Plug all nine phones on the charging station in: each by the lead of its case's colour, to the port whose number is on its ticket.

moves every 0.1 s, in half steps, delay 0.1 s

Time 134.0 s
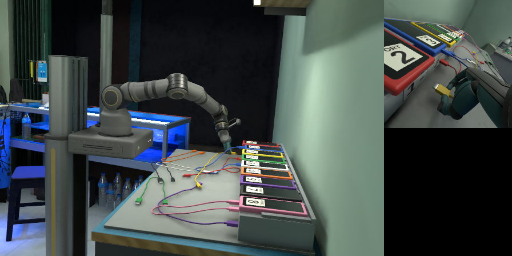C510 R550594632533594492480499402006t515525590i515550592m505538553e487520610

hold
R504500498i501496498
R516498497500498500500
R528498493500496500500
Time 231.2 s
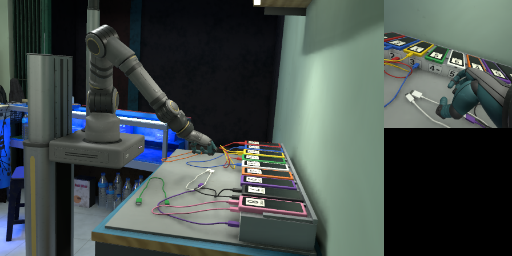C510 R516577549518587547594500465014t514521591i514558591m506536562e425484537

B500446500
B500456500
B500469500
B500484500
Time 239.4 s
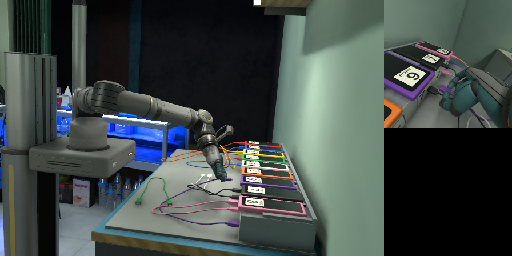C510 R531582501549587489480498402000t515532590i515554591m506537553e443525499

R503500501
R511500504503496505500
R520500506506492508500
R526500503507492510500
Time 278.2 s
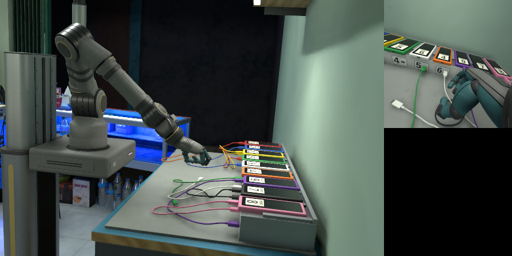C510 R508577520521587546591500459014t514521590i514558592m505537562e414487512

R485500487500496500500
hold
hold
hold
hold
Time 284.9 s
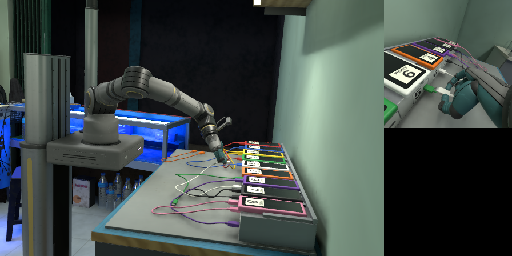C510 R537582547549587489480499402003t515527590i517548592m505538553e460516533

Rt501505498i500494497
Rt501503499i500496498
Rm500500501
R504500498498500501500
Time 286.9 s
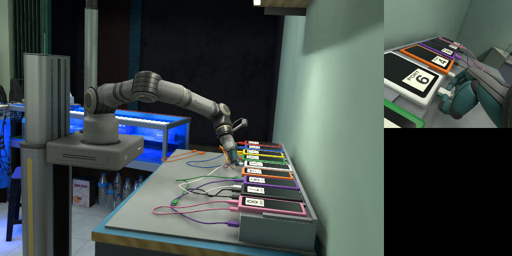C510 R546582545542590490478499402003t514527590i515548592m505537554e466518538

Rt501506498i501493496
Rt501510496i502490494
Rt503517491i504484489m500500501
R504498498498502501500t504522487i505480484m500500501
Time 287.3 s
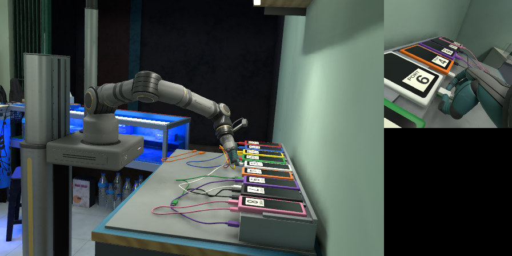C510 R546582545542590490478499402003t514527590i515548592m505537553e466518538

R506498499498506501500
R508498498500510500500i505479484m500500499
R511500499502514499500
R510500498502514499500
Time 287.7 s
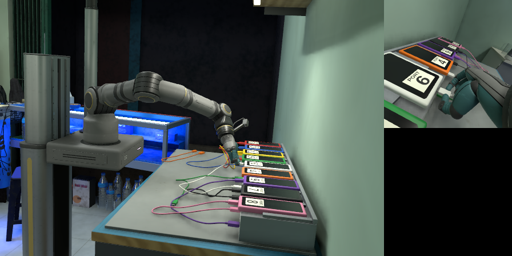C510 R547582545541590488474498403003t514527590i515548592m505537553e468519540

R513500498504514498500
R513500498505512497500
R510500498504510498500
hold
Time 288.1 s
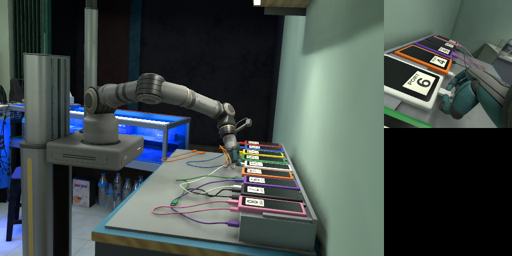C510 R548582545541590486467501406002t513528590i515548593m505537553e469520541

hold
hold
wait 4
R504498498t505516491i504484488
R502498499t501505498i501495497
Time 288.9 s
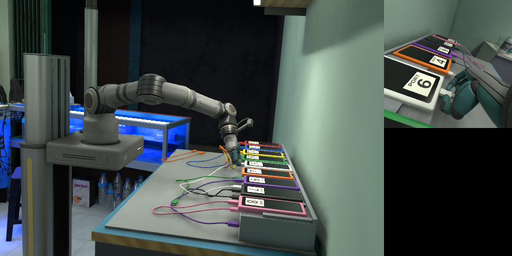C510 R548582545541590486465501406002t512528590i515548593m505537553e469521541

Rt500499500i500501500
Rt500498500
R497500499500496500500t501497500i500502500
R492502502499492498500t501497500i500502500
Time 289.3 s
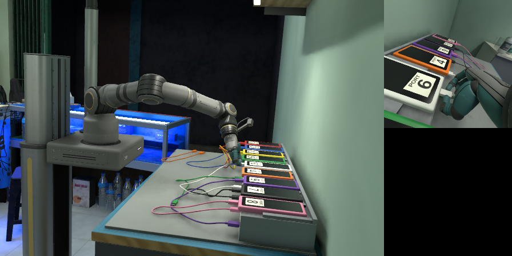C510 R548582545541590486466501406005t512526590i515550593m505537553e469520541

R486502502497484495500t500496500i500504500e480496476
R483504501496478491500t500498500
R481504502496474491500t501500500i500503499m500499503
R481504502496476491500m500499506
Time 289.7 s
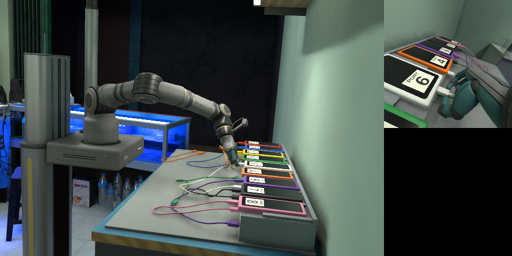C510 R546583546547588490479500402009t513524590i515554592m505537555e465519537

R486502504497484495500t502501500m500499506
Rm500500505
R498500501m500500504
Ri499499500
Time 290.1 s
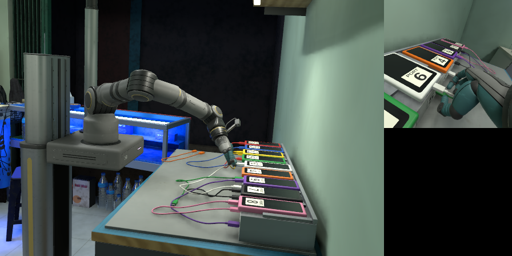C510 R544583546549587492484499401009t514524590i515555592m505536561e462517535

hold
Rt500502500i500497500
R499500498t501505500i501495500
R499500498502500499500t500504500i501495500
Rt500503500i501494500
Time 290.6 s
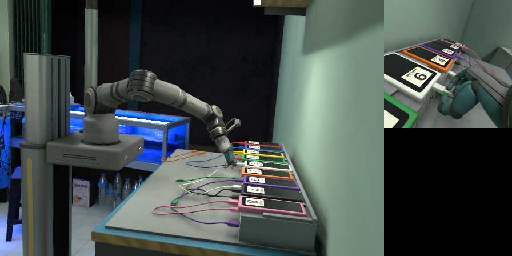C510 R544583546549587492484500401004t515527590i515551592m505536562e462517534

Ri501494500
Rt500501500i500495499
Rt500503500i500495499
R502498499t500504500i500500499
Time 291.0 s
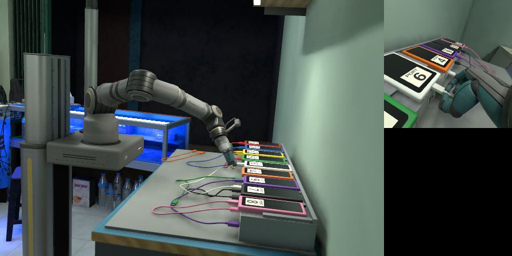C510 R544583546550587492484500401000t515529590i516545592m505536562e462517534

Rt501503499i501496498
R505500497t501510494i502489493m500500498
R508500498502502499500t503516489i504483488m500500497
R513500498504506498500t503517489i504482487
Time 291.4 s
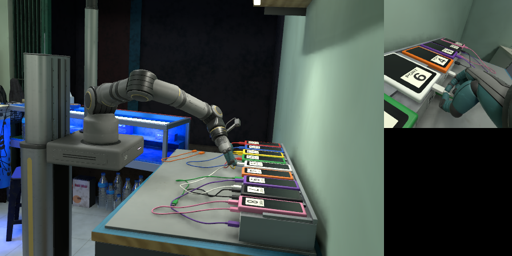C510 R544583546549587492484500401000t515531590i516544591m505536561e462518534

R516500501506510499500m500500497
R518502500508512498500
R521502501508512498500m500500497
hold
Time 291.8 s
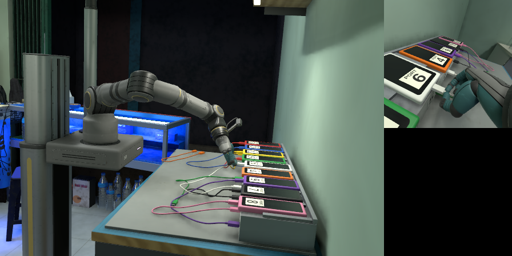C510 R544583546549587492478504403000t514532590i516544591m505536558e463519535

R520502500502504499500
Rm500500497
hold
hold
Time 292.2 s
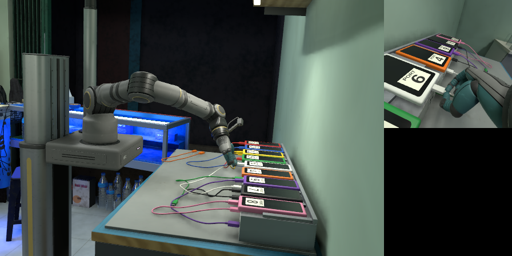C510 R545583546550587492475506403000t514532589i516544591m505536555e464519535

R510500502t503514491i504485490m500501500
R502500504t501505496i501496496m500500504
Rt500494500i499509500
R499498503t500489502i498514501m500500507
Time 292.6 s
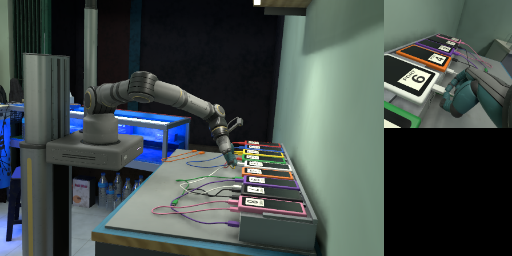C510 R545583546550586492476506403000t514531589i516546590m506536556e463519535

R482486504t500487503i498514501
R462474509t500491502i499508501m500500504
R449464537500494500500t500497500i500502500e474474488
R446466572500484500500t500501499i500499500e482476495
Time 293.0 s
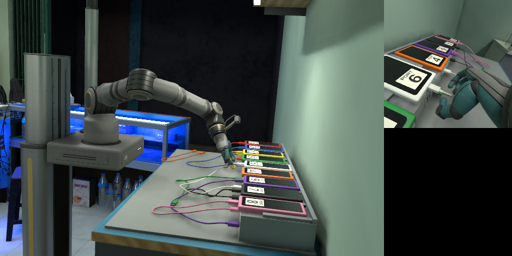C510 R540580549550586493476506403015t514520591i514559592m506536562e460515534

R451478603498468501500e493480503
R459490619498458501500e503482512
R463498628498450501500e513488518
R465500632498448501500e518488525
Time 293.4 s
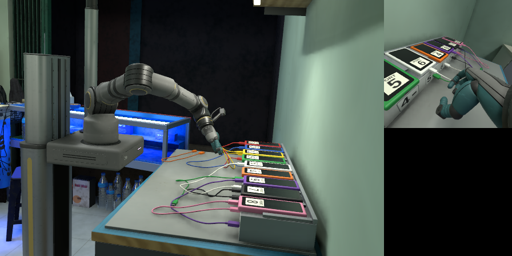C510 R532577569551586503499504400013t514521590i514558591m506536562e460512535

R465500632498448501500e524494528
R467500631498448501500e528496531
R467498631498448501500e531498536
R467500631497446499500e532498540
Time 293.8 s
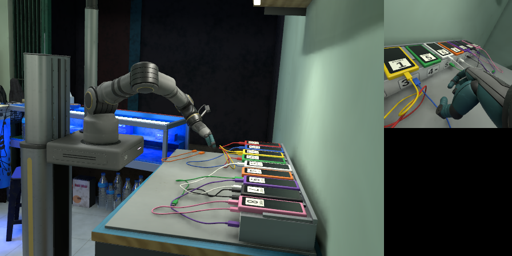C510 R525577593547587517530503405013t514521590i514558591m506536562e465511541

R465500632497446499500e533498546
R465500632499446498500e534502548
R467502631499448498500e536506552
R468510628499450498500e536510554
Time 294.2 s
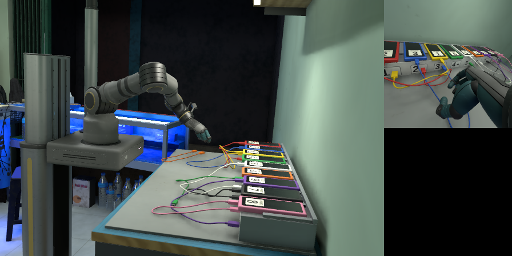C510 R519577617540586530559501419013t514521590i514558591m506536562e471511549

R470532618500454500500e538520562
R474556605500460500500e539530563
R480566578500472500500e534536557
R485562553
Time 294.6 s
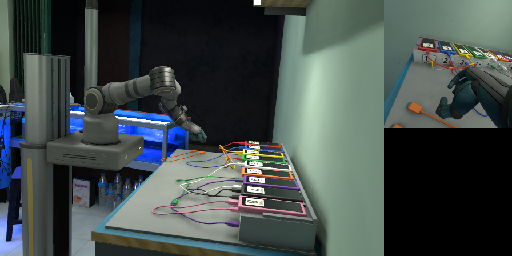C510 R514585636532587538577500437013t514521590i514558591m506536562e478516561

R491540528
hold
R500504500
hold
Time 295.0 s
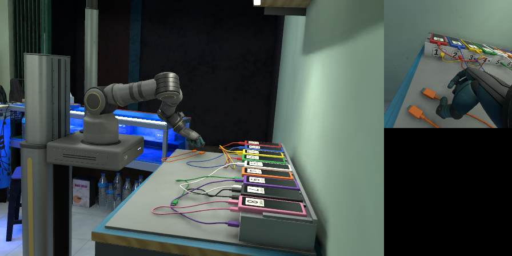C510 R513590640531587539579500438013t514521590i514558591m506536562e480519565

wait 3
R501498497
hold
hold
R516514515501488502500
R532532529504478503500
R535546532504476503500
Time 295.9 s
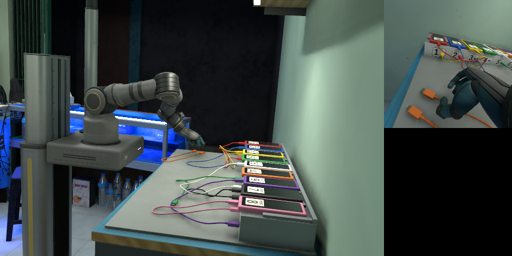C510 R514592641529587540581500441013t514521590i514558591m506536562e480520565

R524546522504484503500
R510532511501492502500
hold
hold
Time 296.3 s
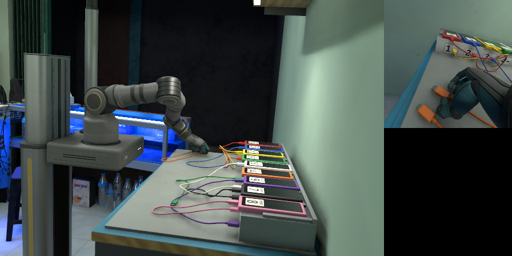C510 R518599646524587544586502449013t514521590i514558591m506536562e481523567

hold
hold
hold
hold
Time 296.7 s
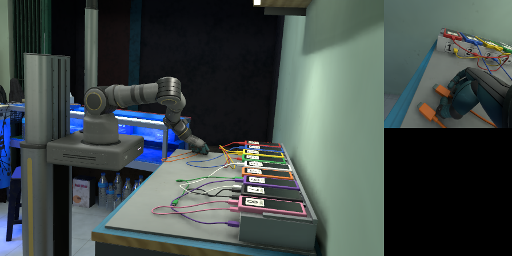C510 R518599646524587544586502449013t514521590i514558591m506536562e481523567

Ri500499500
Rt501504500i501495500
R502500499
Rt500504500i500495500
Ri500495500
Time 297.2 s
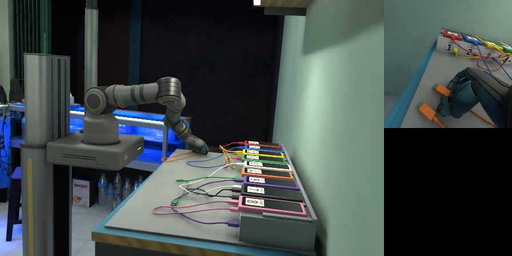C510 R518599646524587544586502449007t515524590i515553591m506536562e481523567

Rt500502500i501495500
R499500498t500498500i500499500
Rt500501498i500498498m500500499
Rt501505497i501495496m500500497
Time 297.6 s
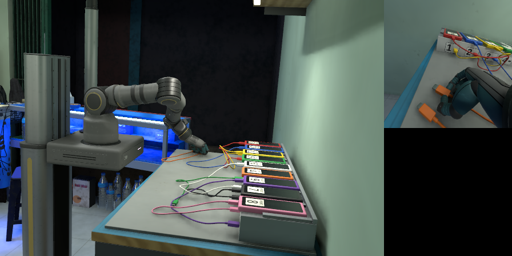C510 R518599646524587544586502449007t514524590i515551592m506536562e481523567

Rt501507497i501494497
Rt501505499m500500497
R500482496t500503500i500497500m500500497e498496490
R500460491e492484484
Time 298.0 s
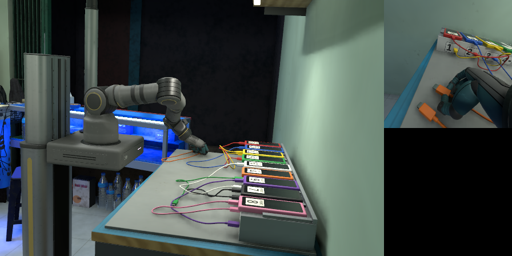C510 R518599646524587544586502449005t515525590i515550591m506536558e481523567

R502432477500508500500t500502499m500500497e485466474
R504412458500518500500i501497498e477452465
R510414427500532500500t500504499i501496498m500501498e471452456
R513434401500544500500i501495498e469460448
